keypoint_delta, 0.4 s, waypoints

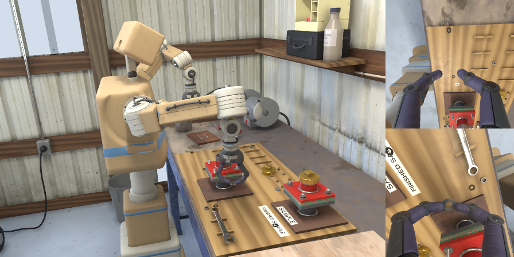R 111 621 1163, 1 100 0, -96 1 27, 17, tips 0 -18 130, 0 15 130. L -33 499 1661, 0 100 0, 98 0 21, 27, tips 0 22 146, 0 -21 147. Base. Camera 740, -2 32 95, 100 7 0

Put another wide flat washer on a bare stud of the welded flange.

R439448609481500500515499504t500506497i500492496 L500500501495500499504500501t500500499i500499500 B500500500
